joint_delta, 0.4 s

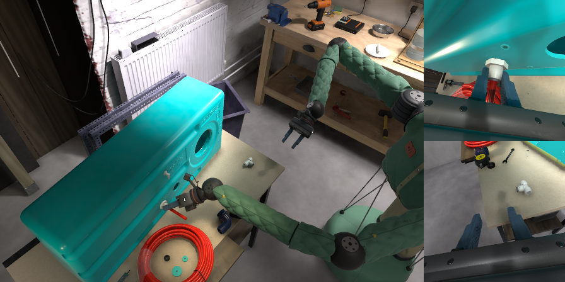R joints 92 77 -103 141 -142 32 50, 617 -219 118, 66 56 -50, 65 -76 0, 46. L joints 85 18 -90 57 33 -47 8, 1193 89 107, 87 5 -48, -39 -54 -75, 21. Torso joints 532. Camera 1086 730 1209, -7 -67 -74, -100 8 2

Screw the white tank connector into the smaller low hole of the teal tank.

R501501501502501501500500 L500485396519167442596479
